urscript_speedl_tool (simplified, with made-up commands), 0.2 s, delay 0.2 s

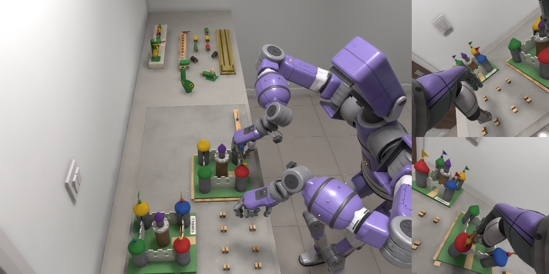R 120 947 879, -2 100 0, -99 -2 11, 0, tips 16 39 124, 24 51 126, 7 54 125, -10 41 61. L 138 957 640, 0 100 0, 100 0 -7, 63, tips 15 -8 124, 23 -86 125, 6 -86 125, -10 -40 66. Base. Camera 1976, -1 69 72, 100 2 0

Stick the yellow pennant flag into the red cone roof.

right: speedl(in_tool([0.000, 0.001, -0.054, 0.00, 0.00, 0.00]), a=5)
right: rq_move(255)
right: set_thumb([0.000, 0.000, 0.000])
right: set_index([0.000, 0.000, 0.000])
right: set_middle([0.000, 0.000, 0.000])
right: set_ring([0.000, 0.000, 0.000])
left: speedl(in_tool([0.000, 0.000, 0.000, 0.00, 0.00, 0.00]), a=5)
left: rq_move(85)
left: set_thumb([0.000, 0.000, 0.000])
left: set_index([0.000, 0.000, 0.000])
left: set_middle([0.000, 0.000, 0.000])
left: set_ring([0.000, 0.000, 0.000])
set_base([0.000, 0.000, 0.00])
